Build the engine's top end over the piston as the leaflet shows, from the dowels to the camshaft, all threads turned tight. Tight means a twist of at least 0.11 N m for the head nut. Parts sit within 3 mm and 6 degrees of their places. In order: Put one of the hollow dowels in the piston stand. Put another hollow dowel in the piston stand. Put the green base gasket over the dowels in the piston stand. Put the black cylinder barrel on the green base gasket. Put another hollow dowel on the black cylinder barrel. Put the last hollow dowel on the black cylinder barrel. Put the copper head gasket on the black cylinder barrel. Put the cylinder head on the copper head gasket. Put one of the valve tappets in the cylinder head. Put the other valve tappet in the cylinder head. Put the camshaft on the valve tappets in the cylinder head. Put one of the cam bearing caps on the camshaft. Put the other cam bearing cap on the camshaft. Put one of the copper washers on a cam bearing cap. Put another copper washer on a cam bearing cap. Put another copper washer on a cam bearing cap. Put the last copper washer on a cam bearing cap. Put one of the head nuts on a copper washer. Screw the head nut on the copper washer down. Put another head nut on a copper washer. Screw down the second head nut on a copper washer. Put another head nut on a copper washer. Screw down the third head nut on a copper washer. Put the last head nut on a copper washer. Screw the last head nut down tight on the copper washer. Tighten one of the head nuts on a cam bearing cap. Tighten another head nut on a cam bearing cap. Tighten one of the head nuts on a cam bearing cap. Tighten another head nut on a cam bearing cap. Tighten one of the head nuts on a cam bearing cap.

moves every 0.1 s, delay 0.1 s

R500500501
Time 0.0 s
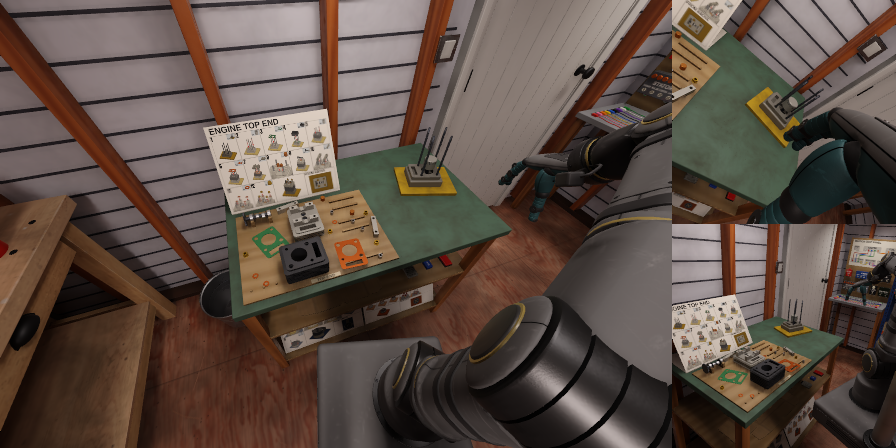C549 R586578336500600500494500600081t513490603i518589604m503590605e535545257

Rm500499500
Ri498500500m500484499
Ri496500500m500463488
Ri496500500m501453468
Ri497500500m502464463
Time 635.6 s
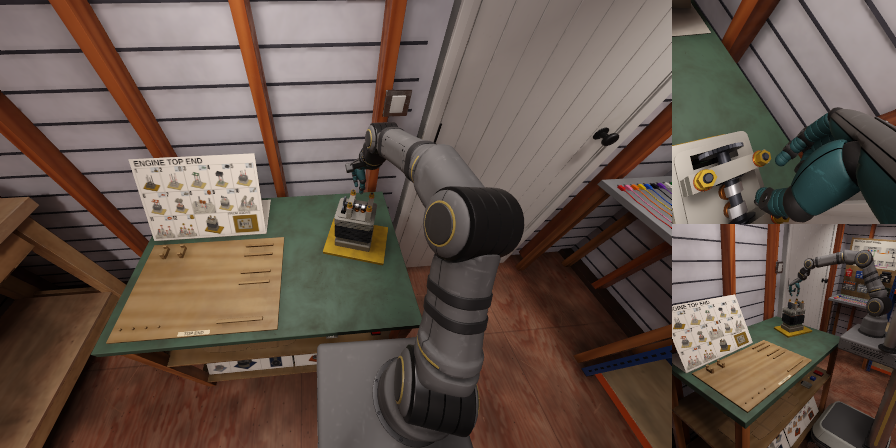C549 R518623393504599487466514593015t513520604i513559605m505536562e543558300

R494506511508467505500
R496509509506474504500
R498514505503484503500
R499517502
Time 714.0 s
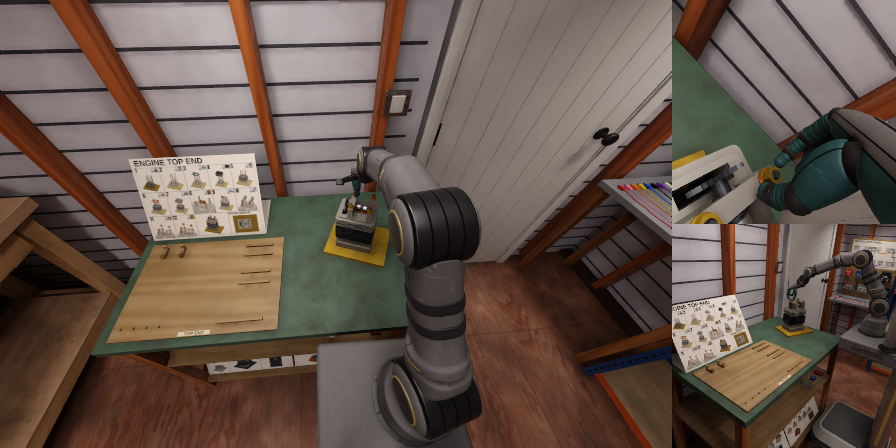C549 R517631396500600500491500600009t513525604i513556605m506537562e529557297

Rt500504500i500497500
Rt500501500i500497500
Rt500499500i500497501
Ri500496501
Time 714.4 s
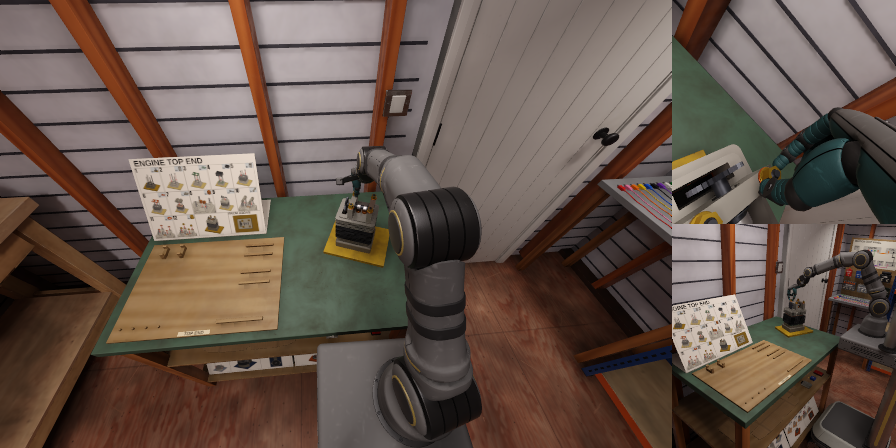C549 R517631396500600500491500600004t513528605i513553605m506537562e529557297

Ri500495500
Rt500501500
Rt501513496i502487495m500500499
Rt502524490i504477489m500500497
R501500500500501500500t503530485i506470483
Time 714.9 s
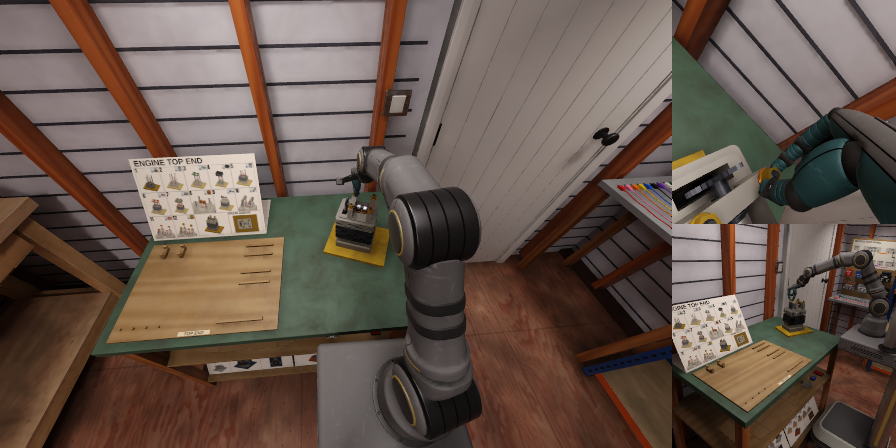C549 R517631396500600500491500600002t513529604i513549606m506537561e529557297

R501500499500507500500i506471484m500500497
R501500499500514500500m500500497
R501500499500519500500
R502500499500521500500t504528486m500500497
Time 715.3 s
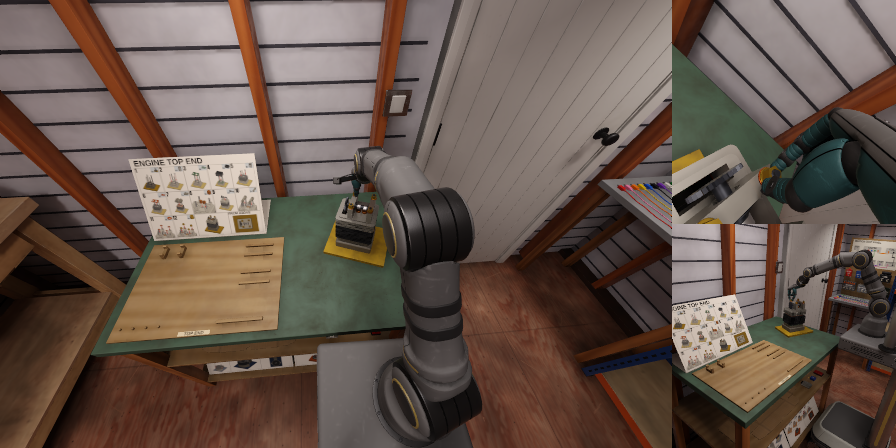C549 R517631396500600500501500600000t512530604i513549605m506537558e527557297

R502499499500522500500
R503500499500522500500
R503500499499522500500t508528486m500500498
R503499498500521500500
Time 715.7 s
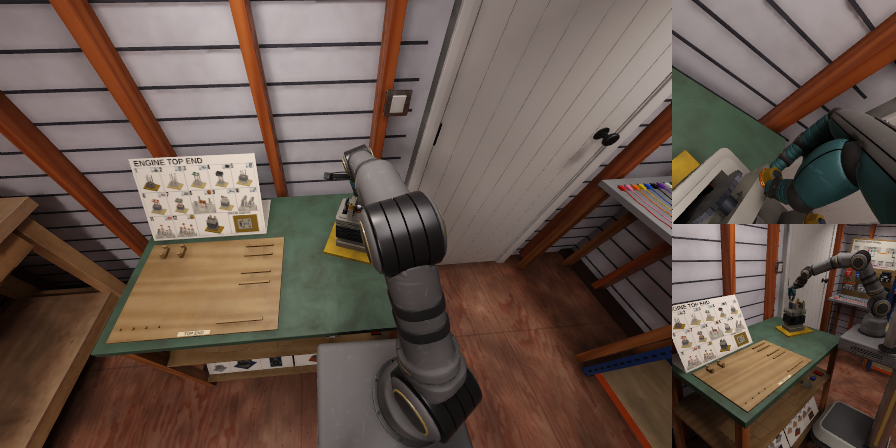C549 R518628394500600500525500597000t509530604i514549605m506537555e522555294

R503499498500515500500
Rt510528486m500501498
hold
hold
